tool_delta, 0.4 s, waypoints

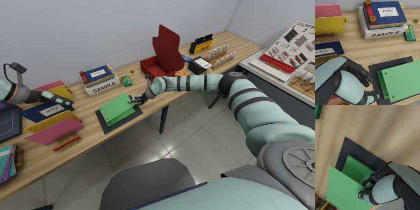R -133 474 338, -96 7 -29, 6 100 5, 0, tips 13 35 104, 18 44 106, 3 44 105. L -350 365 250, 83 56 -2, 46 -71 -53, 19, tips 12 -24 104, 18 -55 105, 4 -55 105. Base. Camera 544, 3 82 57, 100 -4 0

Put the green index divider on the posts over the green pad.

R497508506499501501500t501513495i499492497m500496498 L500500500500500500501t500500500i500500500m500500500 B500500500
